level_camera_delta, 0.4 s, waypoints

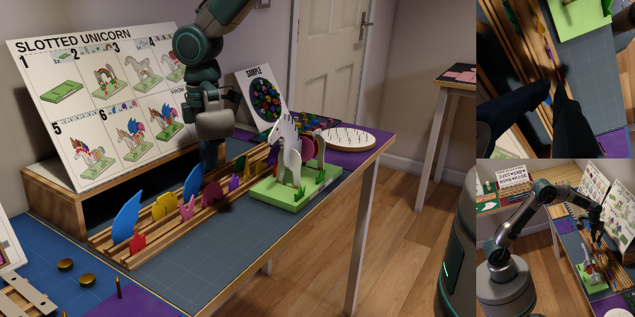R -59 362 773, 6 100 2, 27 0 -96, 11. Base. Camera 471, 0 41 91, 100 0 0

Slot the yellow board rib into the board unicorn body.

R399512414497448505500 B500500500
